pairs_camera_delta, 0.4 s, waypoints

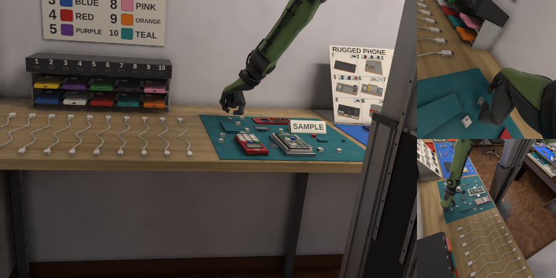R 80 -83 1353, -6 95 30, -64 -27 72, 12, tips 18 28 106, 17 66 108, 6 43 74, -10 40 66. Base. Camera 355, 7 -95 -31

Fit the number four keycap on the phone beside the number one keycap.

position x=-5 y=+20 z=+3 rotation rx=+0.7 ry=-0.8 rz=+1.0 grip=-1 thumb thumb_x=+0 thumb_y=+0 thumb_z=+0 index index_x=+0 index_y=+0 index_z=+0 middle middle_x=+0 middle_y=+0 middle_z=+0 ring ring_x=+0 ring_y=+0 ring_z=+0 | base forward=+0 left=+0 turn_left=+0.0
